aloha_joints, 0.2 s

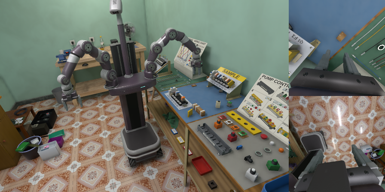R joints 60 7 30 98 0 46 -60, 240 -496 140, 0 0 -100, 0 -100 0, 94. L joints 77 23 18 94 -2 40 44, 149 612 123, 0 11 -99, -87 -50 -5, 42. Torso joints 642. Base. Camera 1386 -256 776, -83 22 -51, 31 94 -10
[1.352, 0.396, 0.308, 1.632, -0.033, 0.702, 0.765, 0.45, 1.042, 0.115, 0.516, 1.718, 0.001, 0.795, -1.043, 1.00, 0.642, 0.000, 0.000, 0.000]

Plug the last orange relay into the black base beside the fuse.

[1.397, 0.582, 0.254, 1.419, -0.037, 0.751, 0.559, 0.45, 1.041, 0.114, 0.517, 1.719, -0.001, 0.793, -1.041, 1.00, 0.642, 0.000, 0.000, 0.000]
